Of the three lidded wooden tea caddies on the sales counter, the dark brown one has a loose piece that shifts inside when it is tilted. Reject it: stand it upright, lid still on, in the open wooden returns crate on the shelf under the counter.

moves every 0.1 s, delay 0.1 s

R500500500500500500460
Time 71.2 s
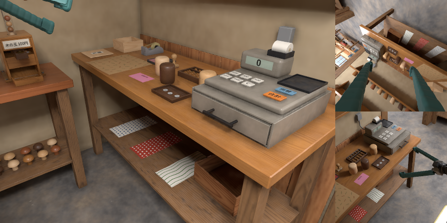C528 R412528461578547543438542566190e345449292

R506502504504501504460
R515506511509504509460
R521509515513506512500
R522512518515506514460
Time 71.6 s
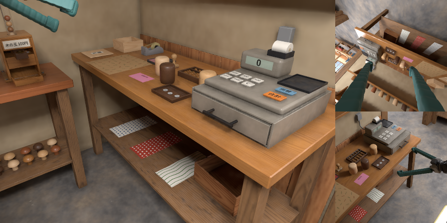C528 R416530464575550544438531572185e342449292

R523512517516507514460
R524512519517508515460
R525513520518509516460
R525513519518510516460
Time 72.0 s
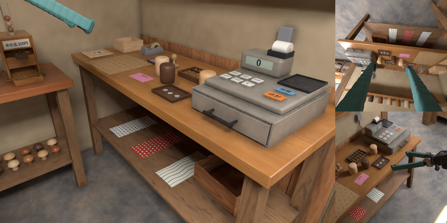C528 R426536472568556548443499582150e334448297

R525514519519511516463
R525515519519511516500
R524514518519512516500
R523514517518512516500
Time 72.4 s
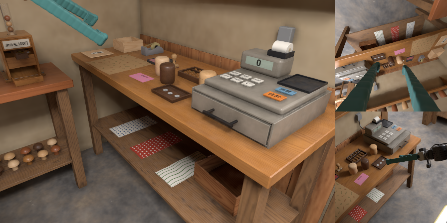C528 R437542480561559553462463585114e330446306

R523514517518512516500
R523514516518513517500
R522515516517513517500
R521514515517513516500
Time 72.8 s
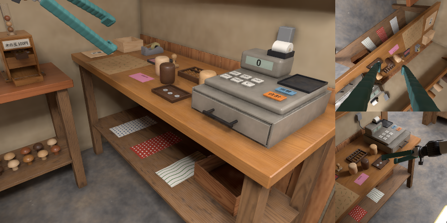C528 R447548488555560558491435576108e331445317

R521514515517514516500
R520514515517514516500
R520514515517514516500
R520513514516514517500
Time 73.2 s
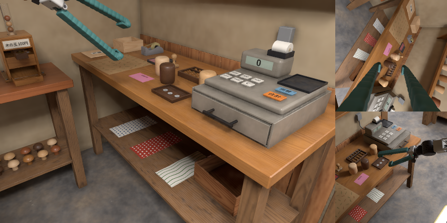C528 R455554495552559562523421556108e336444328

R520513514516514517500
R520513513516514517500
R519514513516514516500
R520513512516514516500
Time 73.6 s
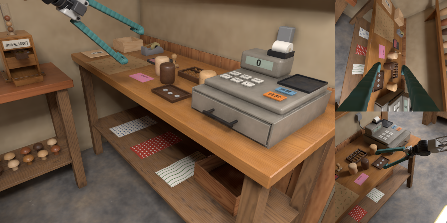C528 R463561501550557565554421529108e342444338

R520513512516514517500
R520513512516515517500
R519513512515515517500
R519513512515515517500
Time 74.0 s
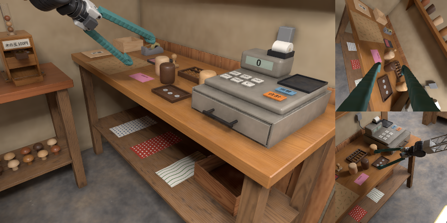C528 R471567507550555567576435497108e349445347

R518513511515515517500
R518515512515515517500
R517515511515515516500
R517515511516515516500
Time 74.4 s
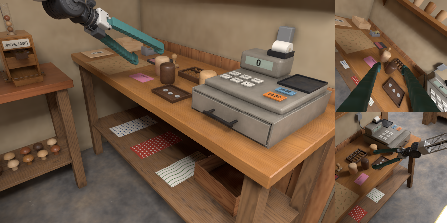C528 R478573513551554567586460467108e357446356

R517514511516515517500
R516515512514515516500
R515513511513514515500
R510508507509509510500
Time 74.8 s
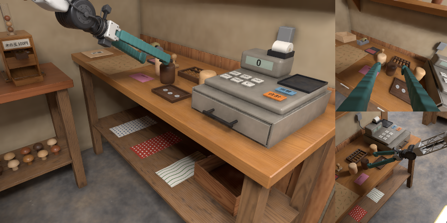C528 R485580518553552567581491442108e364448365

R504503502504504504500
R500500500
hold
hold
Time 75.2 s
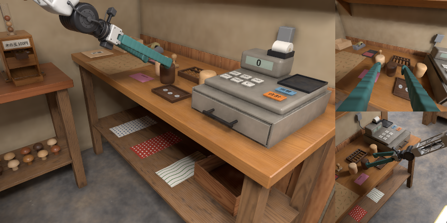C528 R487581519553552567578500437108e367449368

R505505505
R512513512
R516519517
R516518517
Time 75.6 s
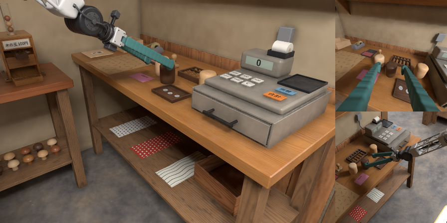C528 R490585523553552567578500437108e369450372

R515515516
R513513515
R511511513
R510510511501500499460
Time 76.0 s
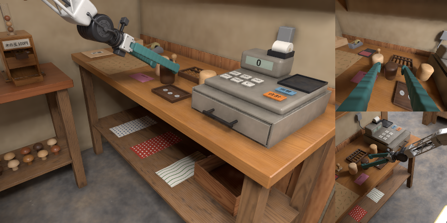C528 R496591530553552567578500437108e377454381

R508506509501500499460
R506505507500500500460
R503503504
R501501501500500500460
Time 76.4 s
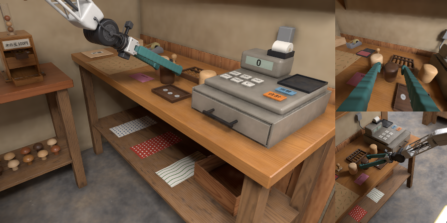C528 R500594533553552567578500437104e381457386

R500500500500500500460
R500500500500500500460
R500500500500500500460
R500500500500500500460
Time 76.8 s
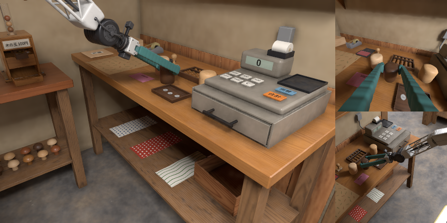C528 R500594534553552567578500437075e381457386

R500500500500500500490
R500500500500500500490
R500500500500500500490
hold
R500499500
R496491498
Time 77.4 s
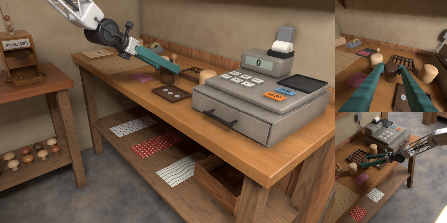C528 R500594534553552567578500437074e381457386

R491481497
R479473494500499500500
R467472491500497500500
R457473488501496500500
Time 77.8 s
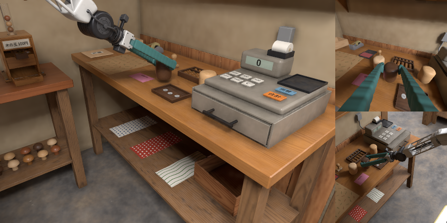C528 R493586532553552567579500438074e376454381

R452479487500496501500
R449486487499496501500
R447490487499495501500
R446496488500495501500
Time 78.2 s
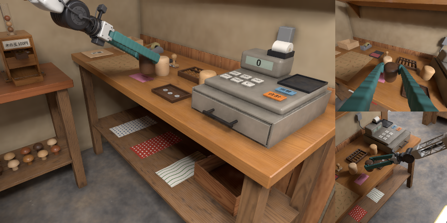C528 R473578525550551570582500442074e363449368

R445501488500494501500
R445507489499494501500
R445512489499494501500
R446518491499494501500
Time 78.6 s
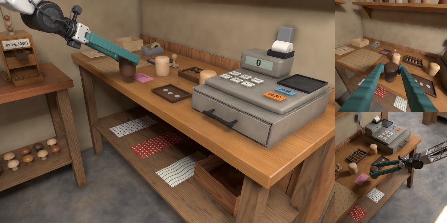C528 R451579519545551573585499448074e353446356

R448522493500493501500
R452528496500493501500
R456534498499493502500
R462541503499494502500
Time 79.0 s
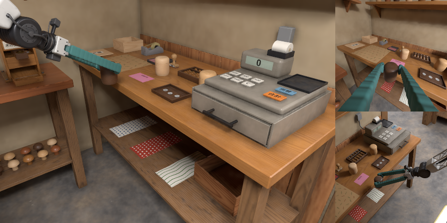C528 R430590515540550577589499455074e349445352

R469545506500495501500
R479550510500496501500
R488552511499496501500
R499553512499498501500
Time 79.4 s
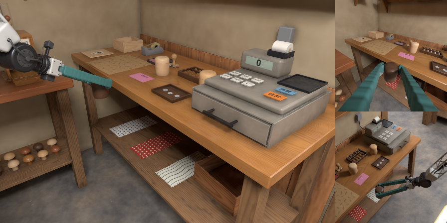C528 R419610518535551579592500460074e353447367

R509552510
R519549506500502500500
R528544502500504500500
R538537496499505500500
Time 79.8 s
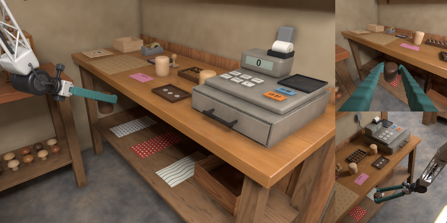C528 R424631522535551579591500459074e366456393

R544530489499506500500
R547521483500508500500
R549515480500509499500
R549511476499509499500
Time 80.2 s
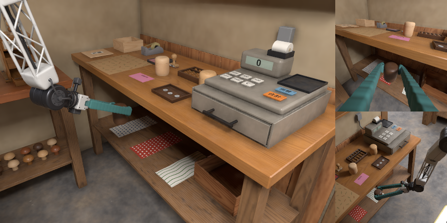C528 R443643517541552575588501452074e381464406

R548508474499509499500
R546505471500509499500
R545504469500509499500
R544503467499509499500
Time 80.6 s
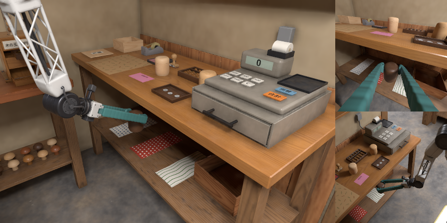C528 R463647505549551571582501443074e391468406

R544502466499509499500
R542501464499509500500
R540501462500509500500
R538500460500509499500
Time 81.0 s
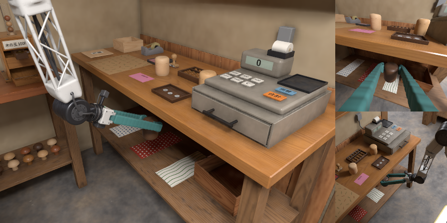C528 R482648491556552565575501434074e400468401

R538501459499509499500
R537500459499509499500
R536500458499509499500
R534499457499509499500
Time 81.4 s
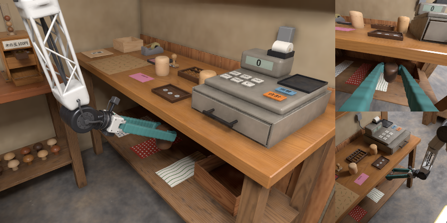C528 R498649474563552558567501426074e408469394

R533498457500509500500
R531498460500509500500
R529498462499508499500
R525498466499507499500
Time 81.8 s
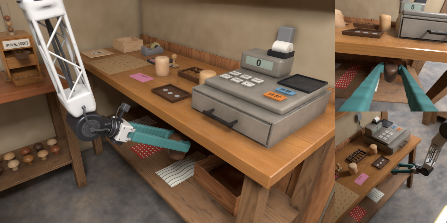C528 R512648456569552551559501419074e414469386

R522497470499507500500
R518497475499506500500
R515498479499505499500
R509499487
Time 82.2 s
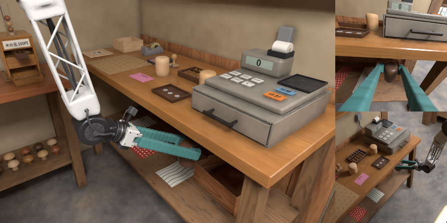C528 R522647444573552545552500415074e416468380

R503500496500501500500
hold
hold
hold
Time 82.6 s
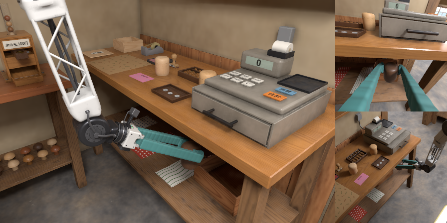C528 R523647442574552543551500414074e417468379

R500502499
R500507499e500508501
R500513500e499515500
R500518500e500520501
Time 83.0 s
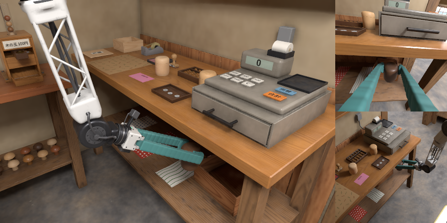C528 R523650441574552543551500414074e418469380

R500523500e504523503
R500524500e504523503
R500521500e501522502
R500519500e499520500
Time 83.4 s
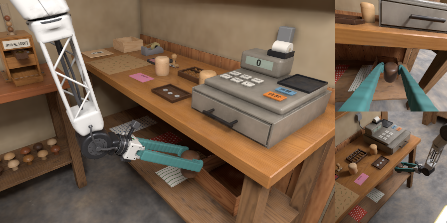C528 R523659441574552543551500414074e419479380

R500520500e499520500
R500520500e500521501
R499519500e499520500
R499519500e499520500
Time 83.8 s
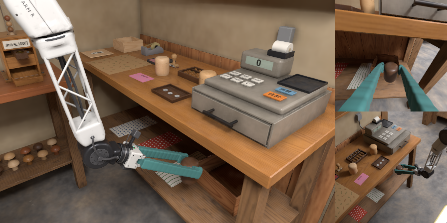C528 R523668442574552543551500414074e419488381

R500518499e498519500
R500519499e499519500
R500519500e499520500
R500520500e500521501
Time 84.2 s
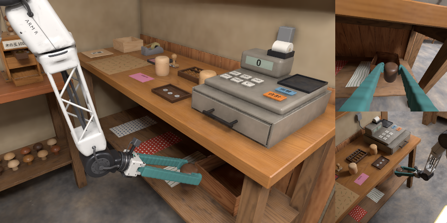C528 R523677441574552543551500414074e419496380

R500519500e499520501
R500519500e499520500
R500519500e498520500
R500516500e495518498
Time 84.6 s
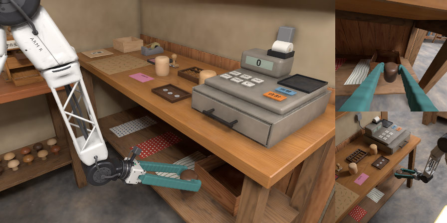C528 R523685442574552543551500414074e419505381

R500510500e492513496
R500504500e494507498
hold
hold
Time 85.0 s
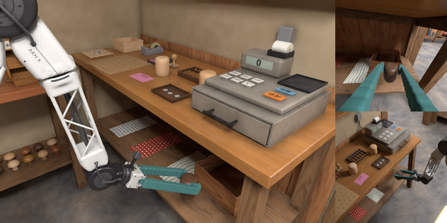C528 R523689442574552543551500414074e417510379

hold
hold
R511499507
R524497515
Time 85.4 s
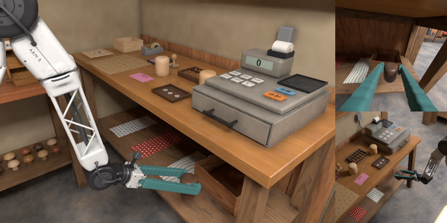C528 R524689442574552543551500414074e417510379

R534496520
R537494522
R539494524
R539495524
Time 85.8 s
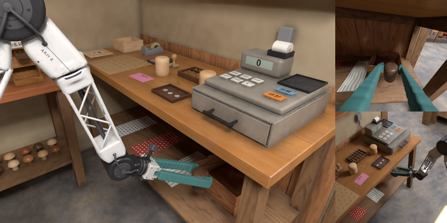C528 R538687451573553543551500414074e419512381

R538497524
R538497524
R539499524
R539503523
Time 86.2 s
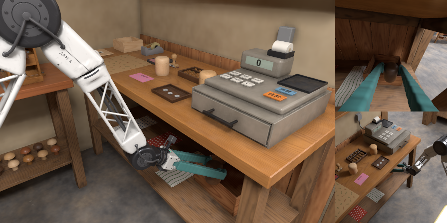C528 R555686462573553543551500414074e425516385

R538508522
R536514522
R533522520
R529529519
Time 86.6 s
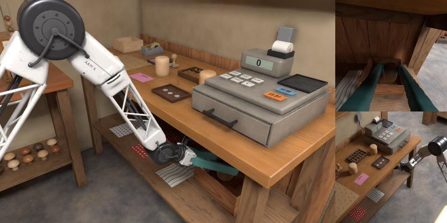C528 R571691471573553543551500414074e434524390

R524534517
R519535515501499499500
R515535513
R513534511
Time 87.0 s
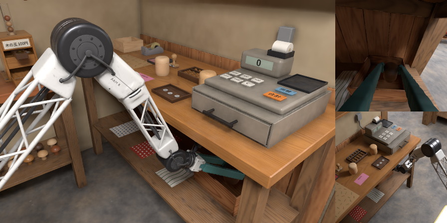C528 R581705479573552544551500414074e447537398

R511531510
R509527508
R507524507
R506522506
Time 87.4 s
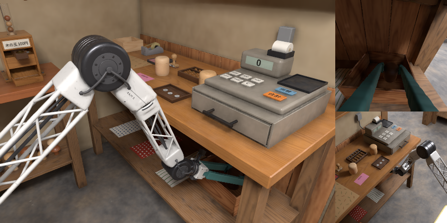C528 R586718483573552544551500414074e456549404

R505519505
R504516503
R504512502
R503508502
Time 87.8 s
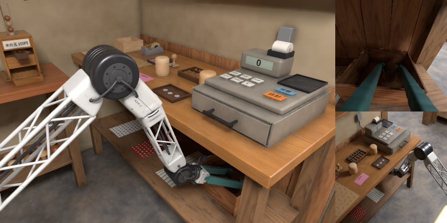C528 R588726485573552544551500414074e460556408

R501505501
hold
R500502500
hold
R500502500500499500526
hold
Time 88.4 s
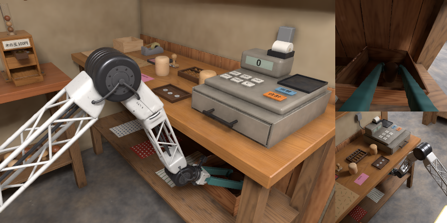C528 R588727485573551544552500414074e462558409

hold
R500502500
hold
hold
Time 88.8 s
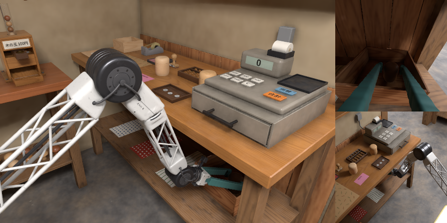C528 R588728485573551545552500415094e462558408

hold
hold
R499498499
R492493495
R485486491
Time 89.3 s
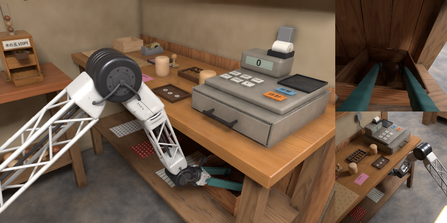C528 R588728485573551545552500415100e462558408

R479478488
R475472486
R470466483
R468463481
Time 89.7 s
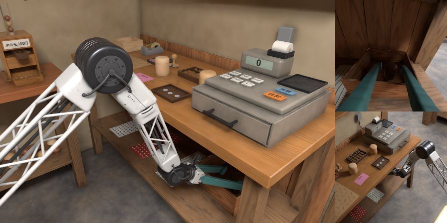C528 R580719480573551545552500415100e456549404

R466462479
R464464478
R461467477
R459472477
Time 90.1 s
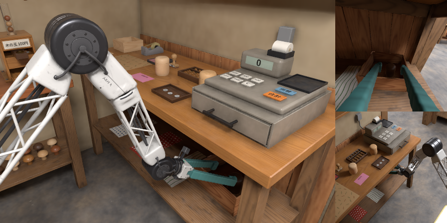C528 R565703471573551545552500415100e442532396

R457479475
R457486475
R462492477
R470497482
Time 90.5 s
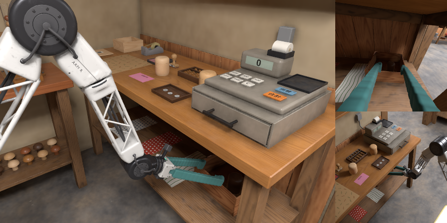C528 R547694460573551545552500415100e430520389

R483500490
hold
hold
hold
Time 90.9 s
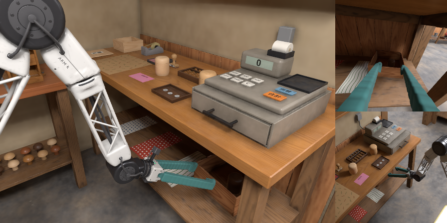C528 R539693455573551545552500415100e426517386

R500500500
hold
hold
hold
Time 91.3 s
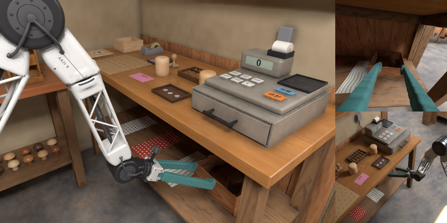C528 R539693455573551545552500415100e426517386

hold
hold
hold
hold
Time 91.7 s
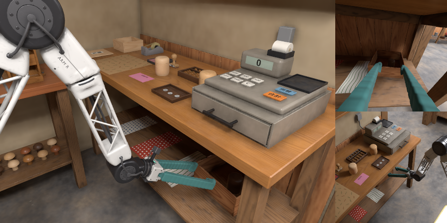C528 R539693455573551545552500415100e426517386

done
